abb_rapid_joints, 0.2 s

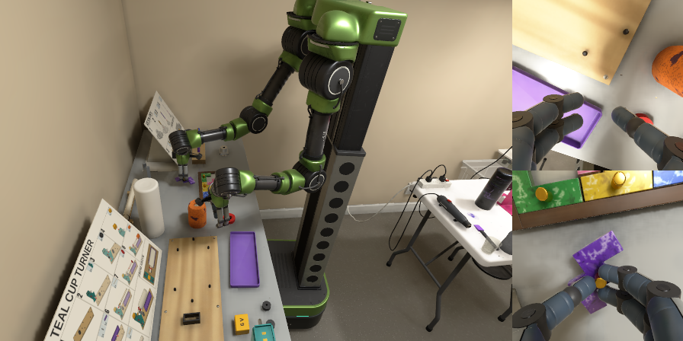R joints -28 26 64 -37 -105 -71, 564 -35 898, 0 1 -100, -8 100 1, 2, tips 0 -10 145, 12 10 147, -12 7 146. L joints 28 -9 119 42 -107 101, 386 304 962, 0 0 -100, 42 -91 0, 27, tips 0 23 145, 12 -22 147, -12 -21 146. Torso joints 740. Base. Camera 346 1076 1726, -8 -82 -57, -100 5 8
T_ROB_R: MoveAbsJ [-28.1,25.9,64.1,-37.2,-104.8,-71.2], vmax, fine, tool0;
T_ROB_R: g_MoveTo 1.5;
T_ROB_R: Set_thumb [0.0,-10.4,145.5];
T_ROB_R: Set_index [11.5,9.7,146.9];
T_ROB_R: Set_middle [-11.5,6.8,146.0];
T_ROB_L: MoveAbsJ [28.3,-9.5,119.3,42.4,-107.0,100.6], vmax, fine, tool0;
T_ROB_L: g_MoveTo 27.2;
T_ROB_L: Set_thumb [0.0,22.6,145.3];
T_ROB_L: Set_index [11.5,-22.1,146.8];
T_ROB_L: Set_middle [-11.5,-21.3,146.3];
Set_torso [739.9];
Set_base [0.0,0.0,0.0];

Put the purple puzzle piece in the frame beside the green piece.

T_ROB_R: MoveAbsJ [-29.2,14.6,85.0,-40.3,-100.3,-92.7], vmax, fine, tool0;
T_ROB_R: g_MoveTo 0.0;
T_ROB_R: Set_thumb [0.0,-7.7,144.7];
T_ROB_R: Set_index [11.5,5.8,145.3];
T_ROB_R: Set_middle [-11.5,7.1,145.8];
T_ROB_L: MoveAbsJ [28.3,-9.6,119.4,42.4,-107.0,100.6], vmax, fine, tool0;
T_ROB_L: g_MoveTo 27.4;
T_ROB_L: Set_thumb [0.0,23.1,145.3];
T_ROB_L: Set_index [11.5,-22.6,146.1];
T_ROB_L: Set_middle [-11.5,-21.8,146.0];
Set_base [0.1,0.0,0.0];
